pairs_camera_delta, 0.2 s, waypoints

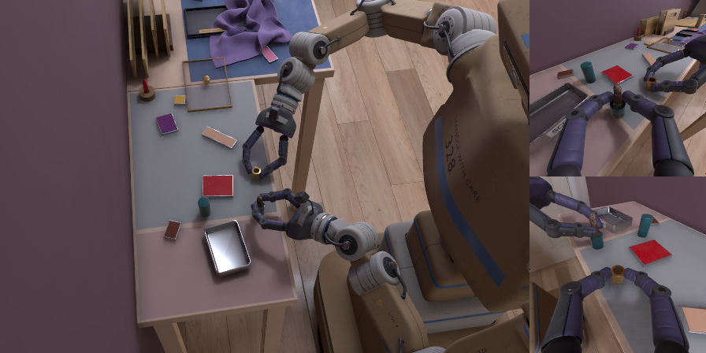R -17 -15 1285, -38 92 -5, -91 -37 19, 14, tips 0 -16 146, 0 15 147. L -8 57 1211, -78 -28 56, 57 -69 45, 12, tips 0 15 146, 0 -14 147. Base. Camera 1103, 3 -53 -85

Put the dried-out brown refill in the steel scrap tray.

R: position x=+0 y=+1 z=+0 rotation rx=+0.1 ry=+0.1 rz=-0.1 grip=-14 thumb thumb_x=+0 thumb_y=+11 thumb_z=-4 index index_x=+0 index_y=-17 index_z=-7 | L: grip=-12 thumb thumb_x=+0 thumb_y=-4 thumb_z=+0 index index_x=+0 index_y=+5 index_z=+0 | base forward=+0 left=+0 turn_left=+0.0
